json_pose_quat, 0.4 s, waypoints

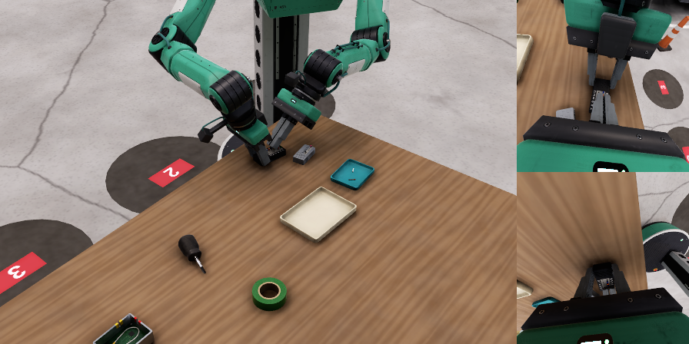R 723 -323 840, -13 32 -94, -93 -36 0, 34. L 701 -280 853, 26 -66 -71, -93 -37 0, 2. Camera 1798 -617 1651, -76 21 -61, 27 96 -2
{"right": {"position": [0.723, -0.323, 0.840], "rotation": [0.097, -0.813, 0.555, 0.144], "gripper": 0.034}, "left": {"position": [0.701, -0.280, 0.853], "rotation": [0.214, 0.764, -0.521, 0.316], "gripper": 0.002}}

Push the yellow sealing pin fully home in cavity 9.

{"right": {"position": [0.722, -0.324, 0.827], "rotation": [0.093, -0.811, 0.560, 0.141], "gripper": 0.024}, "left": {"position": [0.705, -0.279, 0.864], "rotation": [0.215, 0.763, -0.521, 0.316], "gripper": 0.004}}
